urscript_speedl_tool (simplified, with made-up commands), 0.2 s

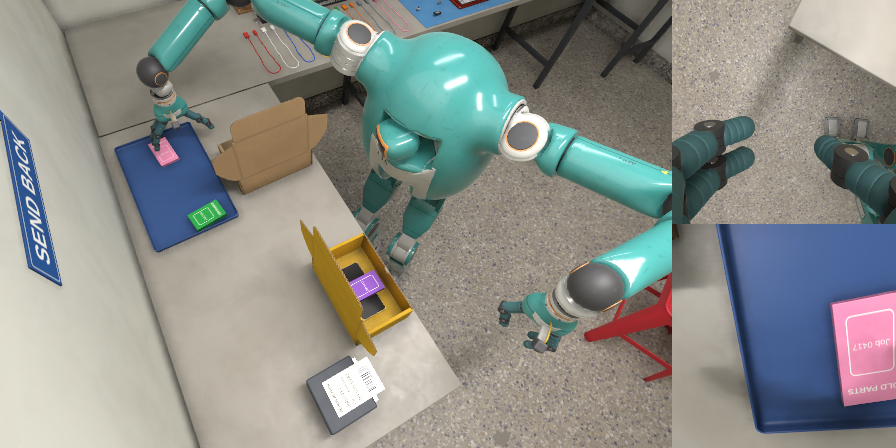R -415 900 783, 2 100 2, -89 3 -46, 126, tips 0 -85 140, 12 83 141, -12 85 140. L 410 765 182, -3 100 -5, -80 0 60, 40, tips 0 29 145, 12 -28 147, -12 -28 146. Base. Camera 956, 4 88 48, 100 -5 0

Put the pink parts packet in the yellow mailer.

right: speedl(in_tool([0.004, 0.024, -0.015, -0.04, 0.02, -0.04]), a=5)
right: rq_move(0)
right: set_thumb([0.000, 0.011, 0.005])
right: set_index([0.000, -0.009, 0.003])
right: set_middle([0.000, -0.013, 0.006])
left: speedl(in_tool([0.000, 0.000, 0.000, 0.00, 0.00, 0.00]), a=5)
left: rq_move(175)
left: set_thumb([0.000, 0.000, 0.000])
left: set_index([0.000, 0.000, 0.000])
left: set_middle([0.000, 0.000, 0.000])
set_base([0.000, 0.000, 0.00])
